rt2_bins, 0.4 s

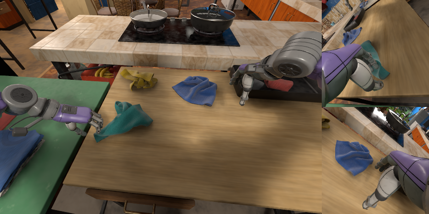R 545 -276 962, 0 0 -100, 100 -6 0, 90, tips 15 -6 124, 21 99 126, 4 99 125, -13 100 122. L 447 264 847, 2 -6 -100, -27 96 -7, 34, tips 15 -22 125, 21 -71 125, 4 -72 125, -12 -72 121. Base. Head 0 49. Camera 166 0 1305, 66 0 -75, 0 -100 0

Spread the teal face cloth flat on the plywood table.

0 128 128 128 128 128 128 15 128 128 128 128 128 128 128 128 128 128 128 128 131 129 121 128 128 128 163 128 128 128 128 128 128 128 128 128 128 128 128 128 128 128 128 128
